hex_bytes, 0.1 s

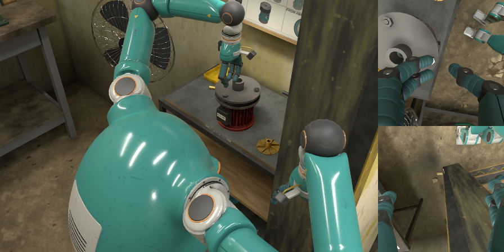R 218 723 508, 0 100 0, -53 0 85, 126, tips 0 -75 146, 12 74 147, -12 74 147. L 110 773 1095, 0 100 0, -55 0 -83, 22, tips 0 20 146, 12 -19 147, -12 -19 147. Base. Camera 1024, -2 66 75, 100 3 0

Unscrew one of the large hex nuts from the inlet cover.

8008008008008008000008008008008008008008008008007D77B585C8087FE580D3C800800800800800800800800800800800800
